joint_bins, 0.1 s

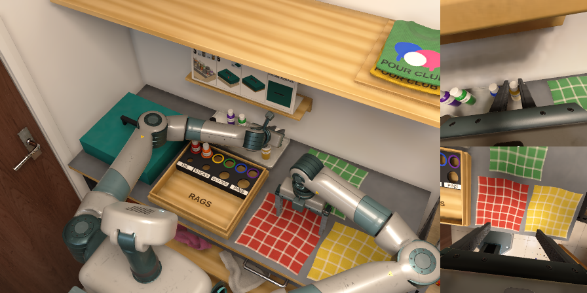R joints 100 48 -83 125 -76 98 -101, 476 -216 195, 0 0 -100, 0 -100 0, 128. L joints 88 16 -101 81 37 -63 84, 864 42 89, 79 0 -62, 0 -100 0, 26. Torso joints 626. Base. Camera -209 -431 1404, 52 37 -77, 51 -86 -7

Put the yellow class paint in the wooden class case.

128 128 128 128 128 128 128 255 128 128 128 128 128 128 128 49 128 128 128 128
